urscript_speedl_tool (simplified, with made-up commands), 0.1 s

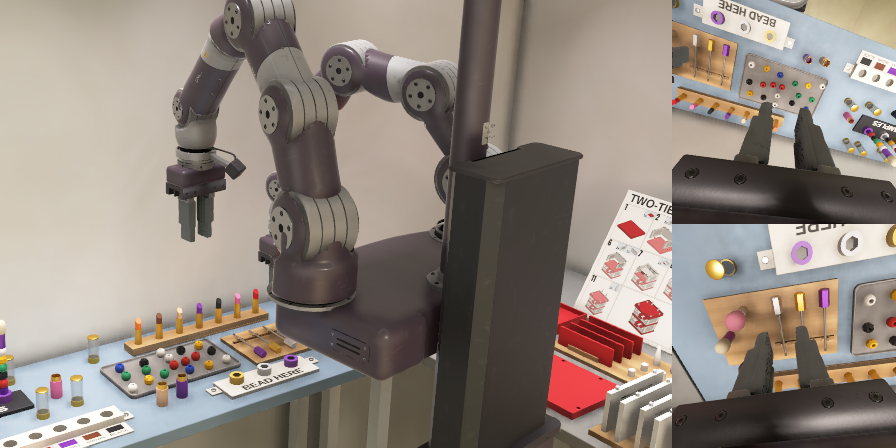R -62 784 1829, 1 100 0, -76 0 -64, 26. L -215 607 1678, 1 100 0, -69 1 -72, 26. Base. Camera 902, 2 33 94, 100 -5 0

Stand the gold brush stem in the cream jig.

right: speedl(in_tool([-0.081, 0.053, 0.165, 0.00, 0.01, 0.05]), a=5)
right: rq_move(183)
left: speedl(in_tool([-0.037, 0.017, -0.039, -0.04, -0.04, 0.07]), a=5)
left: rq_move(184)
set_base([0.000, 0.000, 0.00])
